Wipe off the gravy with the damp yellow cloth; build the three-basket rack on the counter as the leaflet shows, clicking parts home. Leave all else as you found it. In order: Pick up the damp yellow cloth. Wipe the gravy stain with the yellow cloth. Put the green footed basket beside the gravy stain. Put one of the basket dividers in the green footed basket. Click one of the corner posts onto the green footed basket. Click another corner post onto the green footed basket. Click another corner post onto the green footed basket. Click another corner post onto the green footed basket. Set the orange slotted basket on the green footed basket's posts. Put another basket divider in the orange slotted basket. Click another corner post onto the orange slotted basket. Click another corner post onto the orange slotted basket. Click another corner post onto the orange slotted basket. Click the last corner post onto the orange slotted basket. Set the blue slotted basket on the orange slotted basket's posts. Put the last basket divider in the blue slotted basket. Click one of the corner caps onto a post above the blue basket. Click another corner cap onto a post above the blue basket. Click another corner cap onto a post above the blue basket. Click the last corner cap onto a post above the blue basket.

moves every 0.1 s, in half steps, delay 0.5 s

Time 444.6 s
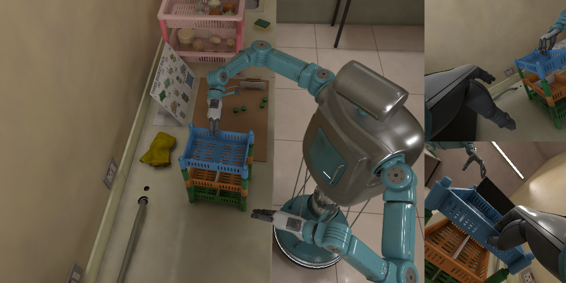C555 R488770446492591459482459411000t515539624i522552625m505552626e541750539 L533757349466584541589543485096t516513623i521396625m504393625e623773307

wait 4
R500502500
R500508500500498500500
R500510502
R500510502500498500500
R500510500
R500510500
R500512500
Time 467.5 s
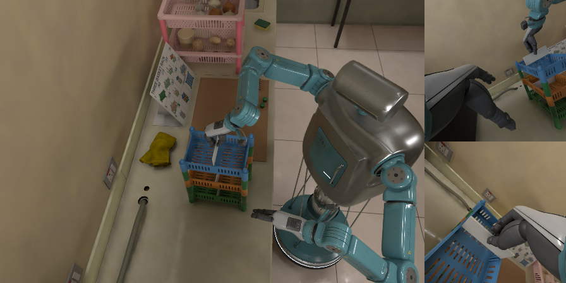C555 R489759425498600506402497519000t515539624i521553626m504553626e531718488 L533757349466584541589543485096t516513623i521396625m504393625e623773306

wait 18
R500502498
R500502496500502500500
R500504498
R500508498
R500510500498500500500
R500510500
R500510498
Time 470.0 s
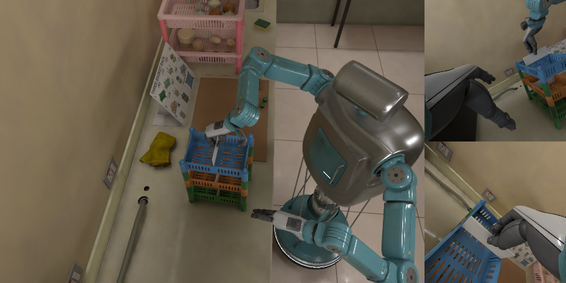C555 R489759425498600506402497519000t515539624i521553626m504553626e531718488 L533757349466584541589543485096t516513623i521396625m504393625e623773306

R500510498498500500500
hold
hold
hold
hold
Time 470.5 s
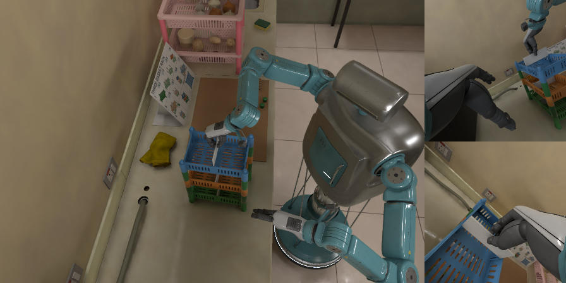C555 R489761425498600505402496520000t515539624i521553626m504553626e531719489 L533757349466584541589543485096t516513623i521396625m504393625e623773306

hold
hold
hold
hold
hold
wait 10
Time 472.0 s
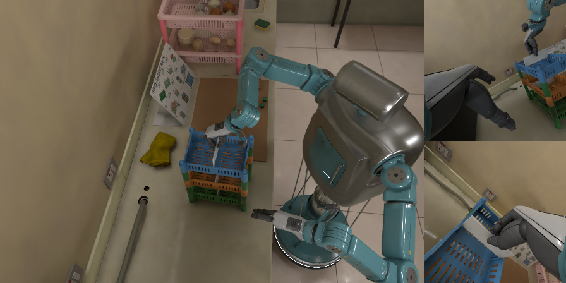C555 R490761425497600504402496520000t515539624i521553626m504553626e531719489 L533757349466584541589543485096t516513623i521396625m504393625e623773306

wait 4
R498516498502500498500t503516494i499489495m501494496
R498530496503500496500t505528487i498481491m501490494
R496540497503502496500t507539477i497474485m501486491
R496540497504502498500t507539477m501486492
R498536496i498474485
R500532498502500498500m497488493
R500528498
R498526498m500486492
Rm504485491
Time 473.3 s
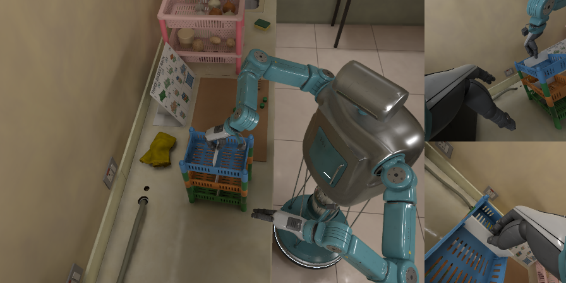C555 R489766424499600506402498521000t515540624i521552625m505553625e530721488 L533757349466584541589543485096t516513623i521396625m504393625e623773306

R498512498
R498512498
Rm501486492
hold
hold
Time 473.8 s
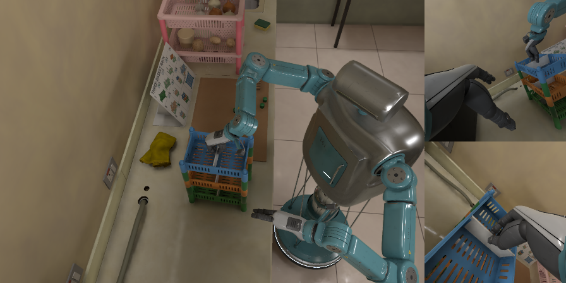C555 R489772424500600507402499521000t514540624i520552625m501553625e528724487 L533757349466584541589543485096t516513623i521396625m504393625e623773306

Rm499487493
hold
hold
hold
hold
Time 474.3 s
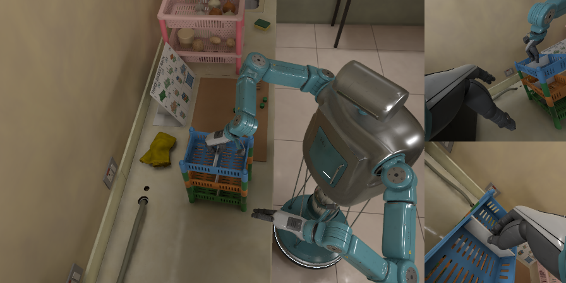C555 R489772424500600507402498521000t515540624i520552625m506553625e528725488 L533757349466584541589543485096t516513623i521396625m504393625e623773306

hold
hold
hold
hold
hold
Rt508539477
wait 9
R498506498t507531484i499480490m497489494
R500502498t502511496i500493497m499496498e504490498
R500502498t500499500i500501500m500501500e504490498
Rt500499500i500501500m501501500e500500498
R500502498t500499500i500502500m501502500
Rt501499500i500502500m501502500
Rt500495500i500507500m500505500
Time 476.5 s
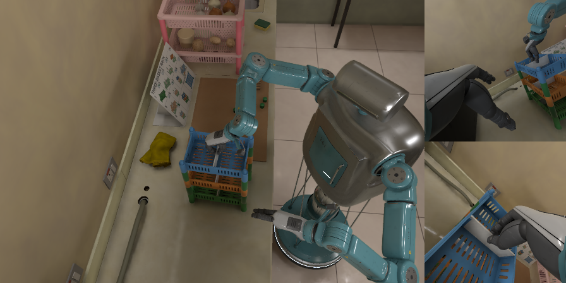C555 R489772424500600507402499522000t516540624i520552625m508553625e529724488 L533757349466584541589543485096t516513623i521396625m504393625e623773306

Rt500493500i500507500m498506500
Rt500495500i500506500m497505500
Rt500498500
Rm498501500
Ri500501500m498500500
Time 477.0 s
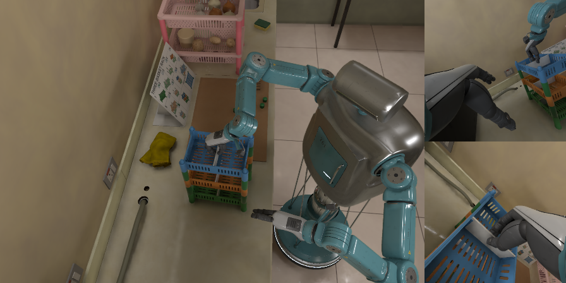C555 R489772424500600507402499521003t515537624i521555625m509556625e529724487 L533757349466584541589543485096t516513623i521396625m504393625e623773306

Rm498500500
hold
hold
hold
hold
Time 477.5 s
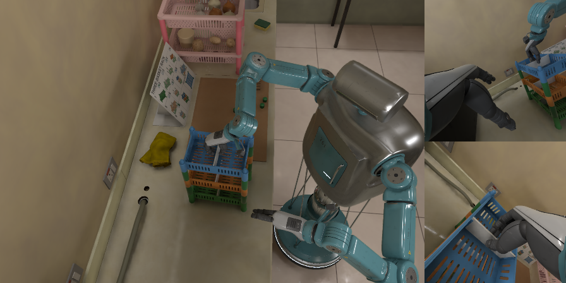C555 R489772424500600507402499521016t515531624i521562625m506562625e529724487 L533757349466584541589543485096t516513623i521396625m504393625e623773306

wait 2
R500480500
R500458504
R502434516
R504424532500502500500t500497500i500503500m500503500
R508446562498504500500t500491500i500509500m500509500e515472553
R511480589498506500500t500490500i500510500m500510500
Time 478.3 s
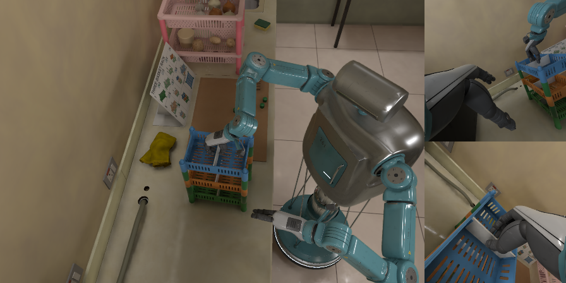C555 R489772424501600507402499521016t515531624i521562625m504562625e529724487 L533757349466584541589543485096t516513623i521396625m504393625e623773306

R513510605500506500500
R513526605500506500500
R514536601498506500500
R516540597498506498500
R516544597500506498500e529530589
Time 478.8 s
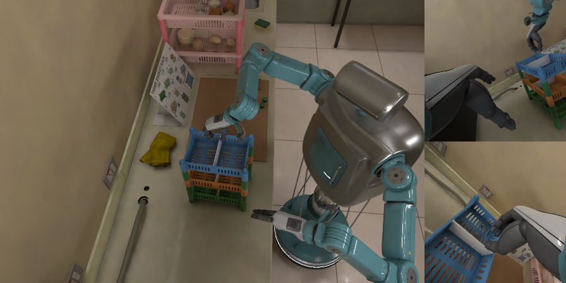C555 R490757434500600506403499523027t515526624i521568625m504568625e532717493 L533757348466584541589543485096t516513623i521396625m504393625e623773306

R516546597500508500500
R518546595500508500500
R518548595500506498500
R518550595498506500500
R517552593498506500500
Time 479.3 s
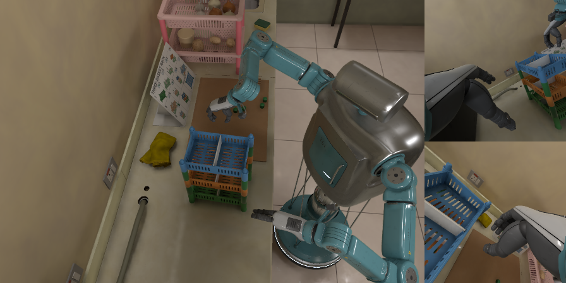C555 R494765461500600505404499528037t515521624i521573625m504573625e535724520 L533757349466584541589543485096t516513623i521396625m504393625e623773306

R519554590500506500500
R519554590500506500500
R519556588
R519558588500504500500
R521562586498506500500
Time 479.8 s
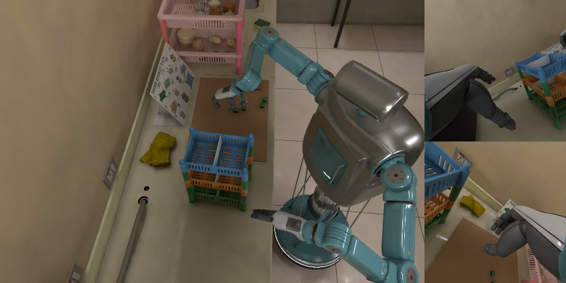C555 R499778486500600503406499534037t515521624i521573625m504573625e547736542 L533757349466584541589543485096t516513623i521396625m504393625e623773306

R520564584498506500500
R520566582500506500500e586550524
R520568580500506500500e583542518
R519572576498504500500e578534511
R519576574500504500500e569526506
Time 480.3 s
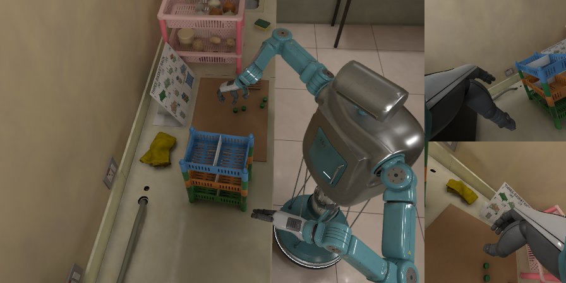C555 R504793510500600502408499538037t515521624i521573625m504573625e566751558 L533757349466584541589543485096t516513623i521396625m504393625e623773306

R516580568500504500500e559520503
R516586561498504500500e546514500
R514590547498504500500e526510499
R510586533e508498501
R506568519e490488501
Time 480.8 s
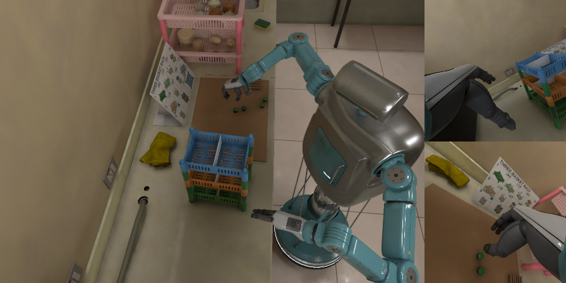C555 R509811531500600501410500543037t515521624i521573625m504573625e588762565 L533757349466584541589543485096t516513623i521396625m504393625e623773306

R501546510e480480502
R500524502e484484502
R500508500
hold
hold
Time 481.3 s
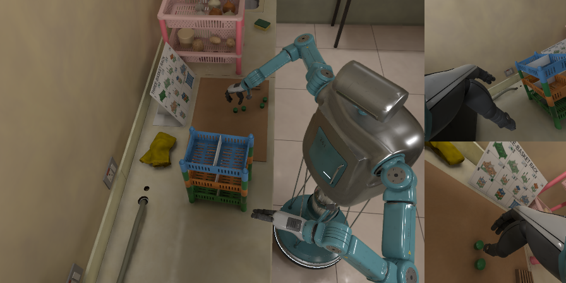C555 R513834544500600500411500545037t515521624i521573625m504573625e598765565 L533757349466584541589543485096t516513623i521396625m504393625e623773306

hold
hold
hold
hold
hold
hold
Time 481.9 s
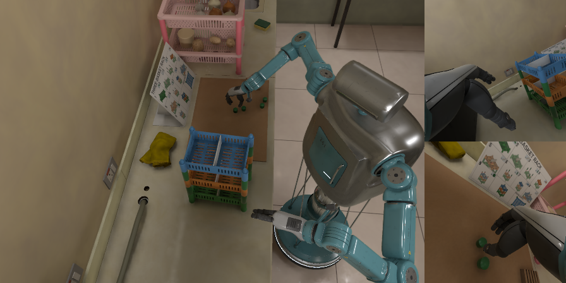C555 R513838544500600500411500545037t515521624i521573625m504573625e595762565 L533757349466584541589543485096t516513623i521396625m504393625e623773306

R500516498500502500500
R501532496e476486501
R502538498e468480500
R500538498t500503500i500498500m500497500e464480498
R500532500500500502500t500506500i500496500m500495500e471488497
R502526500i500496500m500495500e477494497
R500514500t500505500i500496500m500495500
R500506500t500504500i500496500m500495500
Rt500504500i500496500m500495500
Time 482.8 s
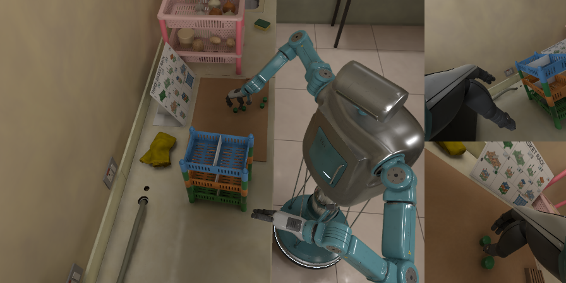C555 R513843544500600500411500546037t515521624i521573625m504573625e591760565 L533757349466584541589543485096t516513623i521396625m504393625e623773306

Rt500504500i500496500m500495500
Rt500499500i500496500m500495500
Rt500503499i500499499m500499499
Rt500510497i500496498m500499498
Rt501517495i500494498m500498498
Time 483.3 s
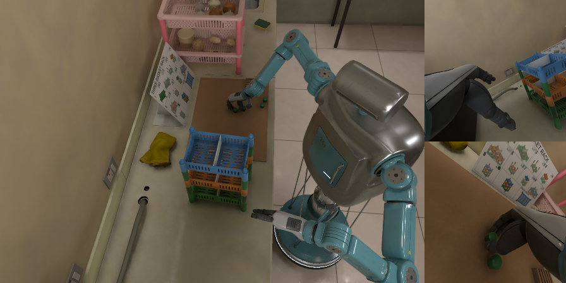C555 R513849544499600500411499546023t515528624i521567625m504565625e586759565 L533757349466584541589543485096t516513623i521396625m504393625e623773306

Ri499492498m500496498
Rt501511497i499493499
Rt500507498i499494499m501496499
hold
Rt500508498
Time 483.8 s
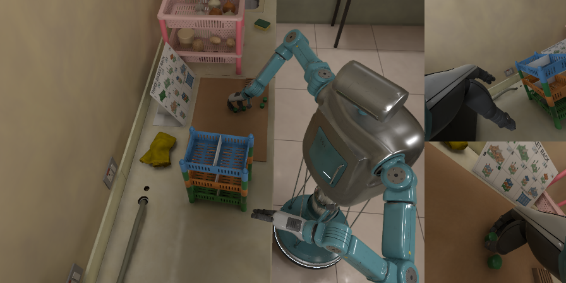C555 R513849544499600500411499546019t515529624i521564625m504563625e586759565 L533757349466584541589543485096t516513623i521396625m504393625e623773306

Ri500494498
hold
hold
hold
hold
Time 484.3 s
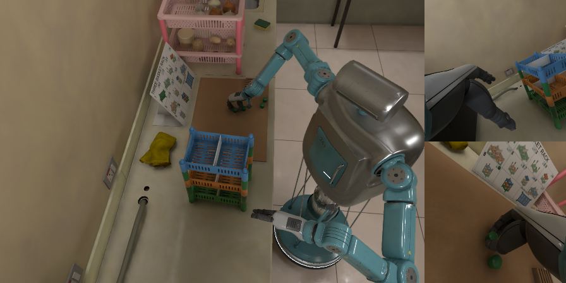C555 R513849544499600500411499546018t516531624i521565625m504563625e586759565 L533757349466584541589543485096t516513623i521396625m504393625e623773306

R500478500
R500454498e521486505
R500426496e533484506
R497406494
R493394489500498500500
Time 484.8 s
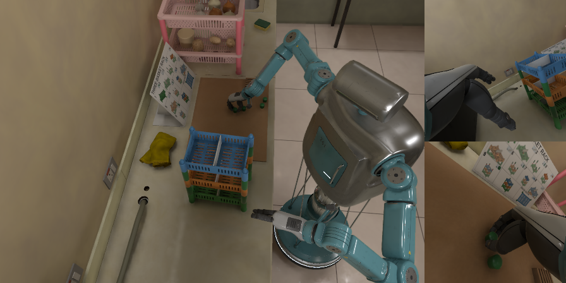C555 R513849544499600500411499546018t515531624i521564625m504563625e586759565 L533757349466584541589543485096t516513623i521396625m504393625e623773306

R492392481500496498500t501511497i500494498
R486394471500494498500t501512497i499493498m500495499
R483398462500494500500t501514496i499492498m500495498e492502499
R478402452500492500500e473504495
R473408443500490500500e453502498
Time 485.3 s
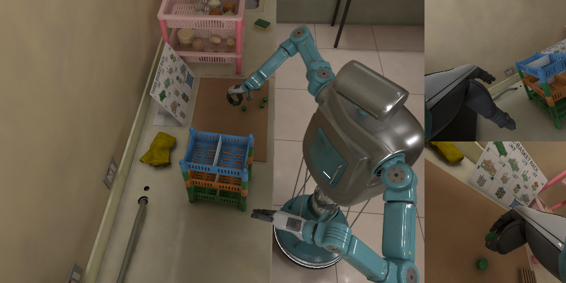C555 R512832543499600500411499546018t515531624i521564625m504563625e593756566 L533757349466584541589543485096t516513623i521396625m504393625e624773306

R470414433500488500500i500491497
R469420427500488500500t500511497i500493498
R466428424500488500500t500508498i500495499m500497499
R464432420500486500500
R461436416500484500500
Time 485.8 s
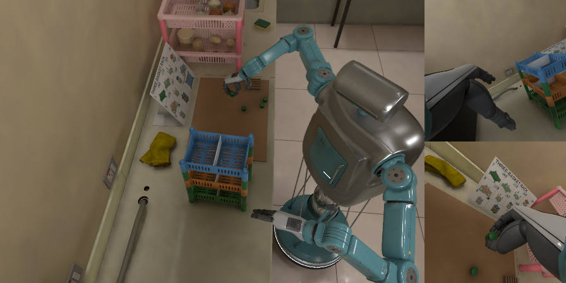C555 R508804533500600500408500540017t516531624i521564625m504563625e593755566 L533757349466584541589543485096t516513623i521396625m504393625e623773306

R461440414500484500500i499494498
R461444412500486500500
R459448410500486500500
R458450408500484500500
R458452406500484500500
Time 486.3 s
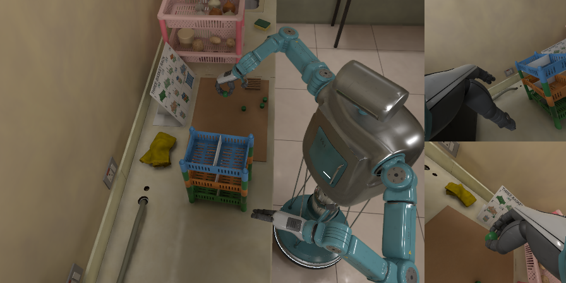C555 R499784513499600500404499529017t516531624i521564625m504563625e573752562 L533757349466584541589543485096t516513623i521396625m504393625e624773306

R458456406500484500500
R458458404498482502500
R458460404498482502500e451468427
R458462404500484502500
R458464402500484500500t500510497m501496498
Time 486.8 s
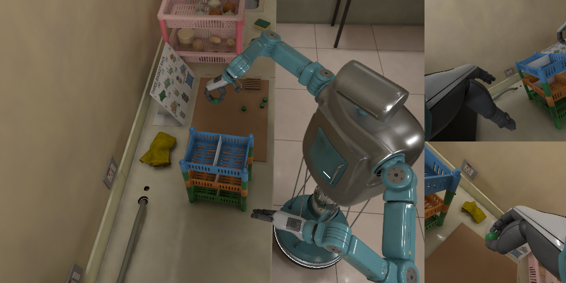C555 R489770489500600500401500515018t516531624i521564625m504563625e550745548 L533757349466584541589543485096t516513623i521396625m504393625e624773306

R458466400498482500500t500511497i500493498
R458468402498482502500t500513496i500492497m501495498
R458470402500484502500
R458472400500484502500
R456474401500482502500i499492498m500495498
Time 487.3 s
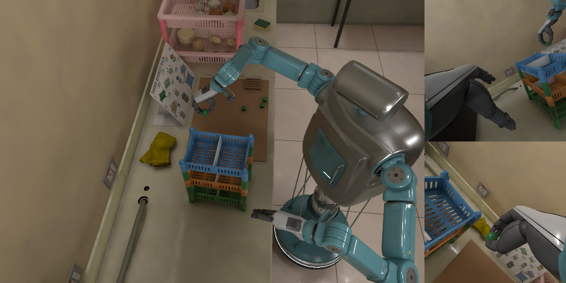C555 R478759464500600500400500500018t516531624i521564625m504563625e535737528 L533757349466584541589543485096t516513623i521396625m504393625e623773306

R456478401498482502500
R456484403498484502500
R461504414498486502500
R467520426500486502500
R476532449500490502500
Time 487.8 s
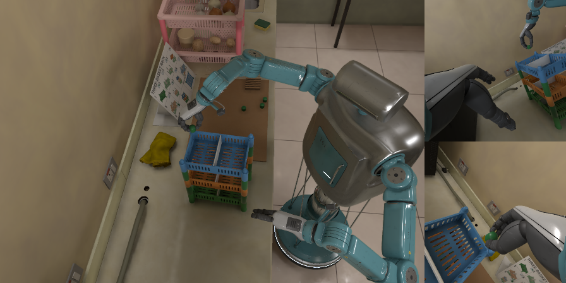C555 R466751437500600500401500484017t515531624i522564624m504563625e527731502 L533757349466584541589543485096t516513623i521396625m504393625e623773306

R487540475
R493534495t501511497i500493498m500496499
R496518502t500508498i500495499
R498504500
hold
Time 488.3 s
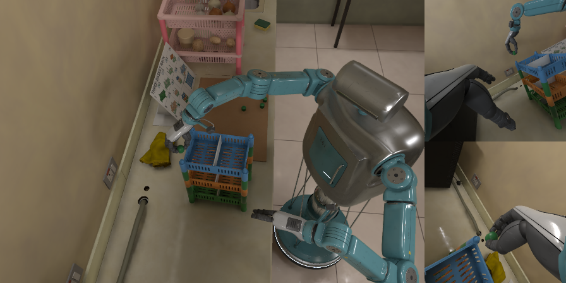C555 R457751415501600500405501470017t515531624i521564625m504563625e530728470 L533757348466584541589543485096t516513623i521396625m504393625e623773306

hold
hold
hold
hold
hold
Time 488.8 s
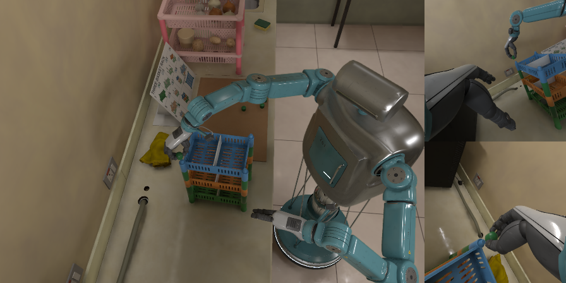C555 R456757413500600500405500469017t515531624i522564625m504563625e530731467 L533757349466584541589543485096t516513623i521396625m504393625e623773306

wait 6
R504508501t501511497i499493498
R508516501
R506522501t501512497i499492498m501494498
R504522500e494504519
R502526498e496506517
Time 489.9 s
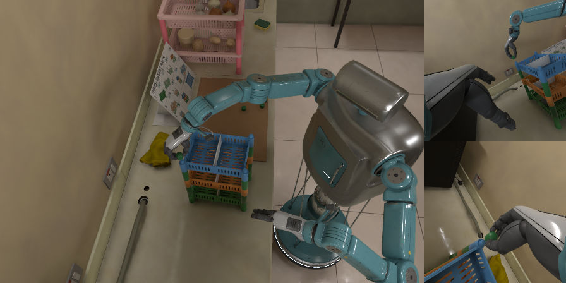C555 R456757413500600500405500469017t515531624i522564625m504563625e530731467 L533757349466584541589543485096t516513623i521396625m504393625e624773306

R500526500m500495498
R500528500
R502528500t500513496
R502524500
R502526500t501514496i499491497m501494498
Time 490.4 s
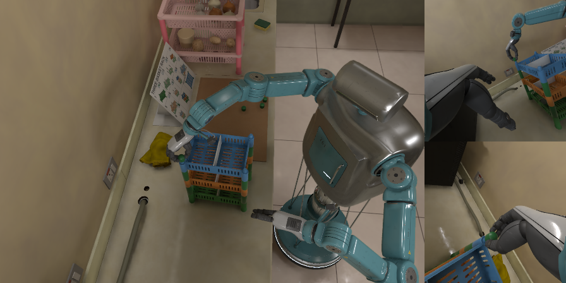C555 R457761413500600500405499470017t516531624i521564625m504562625e528733471 L533757349466584541589543485096t516513623i521396625m504393625e623773306

R502526500t501515495i499489496
Rt501518494i500488496
hold
Rm500493498
hold
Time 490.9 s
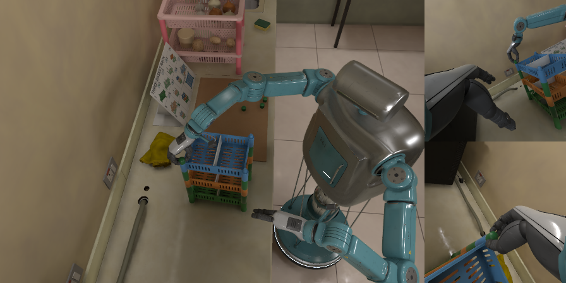C555 R457766413498600499405498470016t516532624i521564625m504563625e527736474 L533757349466584541589543485096t516513623i521396625m504393625e623773306

hold
hold
Rt502521492i498486495m501491497
R500524500t504533485i498478491m501487495
R500528500t505537482i498475490m501485494
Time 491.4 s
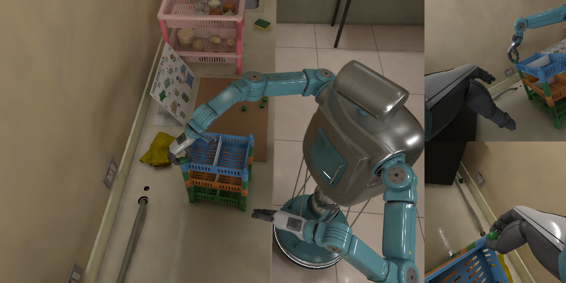C555 R457766413498600499405498469016t515533623i522564625m504563625e526736475 L533757349466584541589543485096t516513623i521396625m504393625e623773306

R500532500t505537481i499475489
R500536502501500496500i500474489
R502538502
R502538500
hold
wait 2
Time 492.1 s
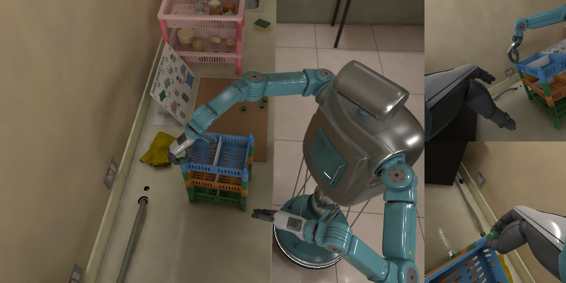C555 R457766413498600499405498469015t515534623i520564625m503563625e526737475 L533757349466584541589543485096t516513623i521396625m504393625e624773306

R500520500t503523491i502483495m502490497
R500504500t500504499i500497500m500498500
R500502498t500499500i499501500m500501500
R500502498t500499500i499501500m500501500
Rt500499500i499502500m500502500
Rt500498500i499502500m500502500
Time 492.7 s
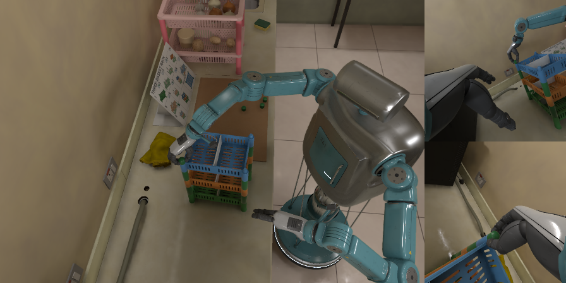C555 R457767412497600498405497469015t515534623i518565625m502564625e526737476 L533757349466584541589543485096t516513623i521396625m504393625e624773306

Rt500491500i500508499m501507499
Rt501489500i501509499m501508499
Rt501492501i503506500m501505500
Ri503500501m501501501
Ri502497501
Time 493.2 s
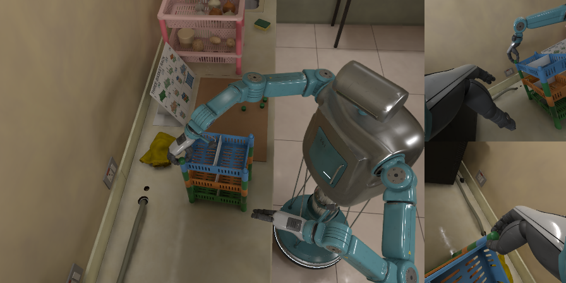C555 R457766412500600500405499469020t514531623i518567625m502566625e527736474 L533757349466584541589543485096t516513623i521396625m504393625e623773306

hold
hold
hold
hold
hold
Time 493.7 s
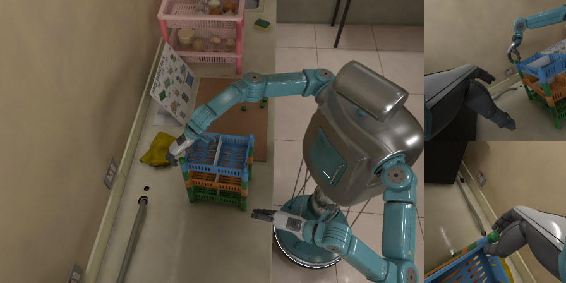C555 R457766412500600500405500469039t515521624i520576625m503573625e527736474 L533757349466584541589543485096t516513623i521396625m504393625e623773306

hold
R500498500
R500480500
R502456502
R508428513
R513418527
R525440553
R538474576e487490608
R544502593
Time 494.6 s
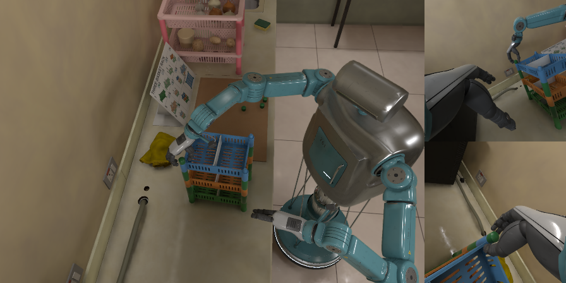C555 R457765412500600500405500469037t515521624i521573626m504573626e527735473 L533757349466584541589543485096t516513623i521396625m504393625e623773306

R551516601
R553522600
R550526599
R550532599
R550534599
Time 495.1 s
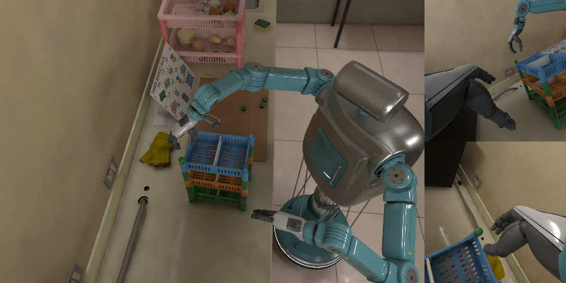C555 R462750422499600499405499469037t515521624i521573626m504573626e527729484 L533757348466584541589543485096t516513623i521396625m504393625e623773306

R550536599
R550538599e555526600
R548538599
R548538597
R548542595
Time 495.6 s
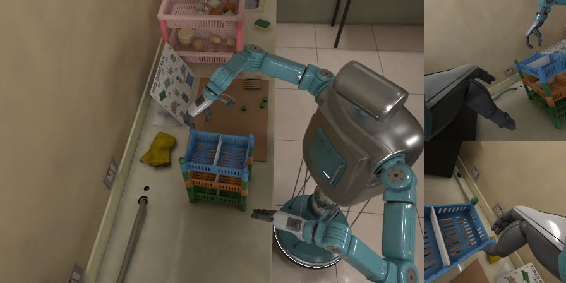C555 R475755448499600499405499469037t515521624i521573626m504573626e530735517 L533757348466584541589543485096t516513623i521396625m504393625e623773306

R548542593
R548544593
R548544593
R548548593
R545550591
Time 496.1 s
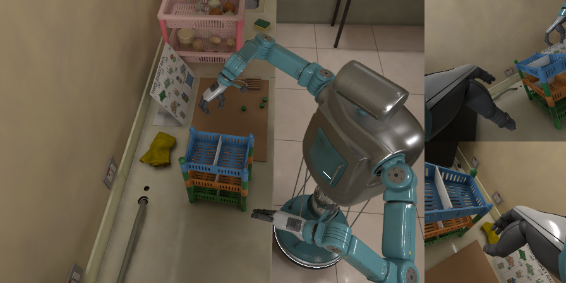C555 R489765475499600499405499469037t515521624i521573626m504573626e545743542 L533757349466584541589543485096t516513623i521396625m504393625e624773306

R545552589e607522535
R545554587e606522523
R543558585e600518514
R543564585e597514506
R542568581e589516499
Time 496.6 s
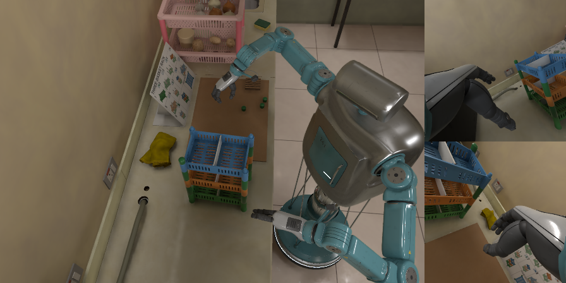C555 R501776499499600499405499469037t515521624i521573626m504573626e570750560 L533757349466584541589543485096t516513623i521396625m504393625e624773306

R540572578
R535578572
R532586567
R529594557e537514493
R524600545e522520495
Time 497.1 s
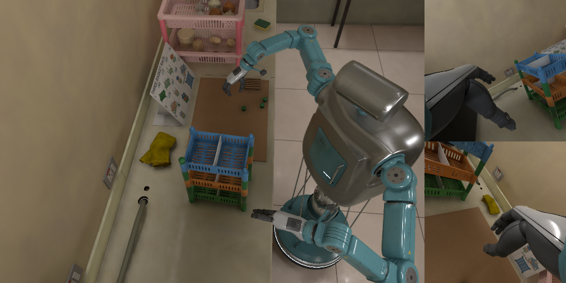C555 R513792522500600499405499469037t515521624i521573626m504573626e598755566 L533757349466584541589543485096t516513623i521396625m504393625e623773306

R516602532e504516500
R511602521e490516501 Le496504500
R505584509e484516502 Le498500502
R502560504e486510502
R500534502e488506501
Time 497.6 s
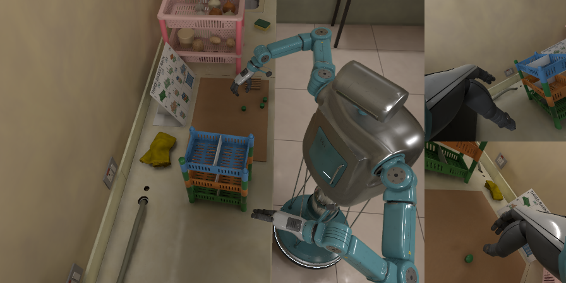C555 R522814541500600499405500469037t515521624i521573626m504573626e615758564 L533757349466584541589543485096t516513623i521396625m504393625e624773306

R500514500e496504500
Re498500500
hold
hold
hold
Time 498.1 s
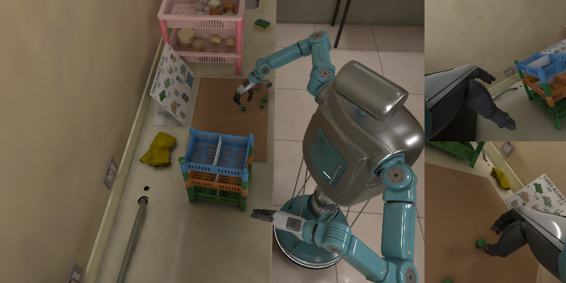C555 R525837546500600499405500469037t515521624i521573626m504573626e613762564 L533757349466584541589543485096t516513623i521396625m504393625e623773307

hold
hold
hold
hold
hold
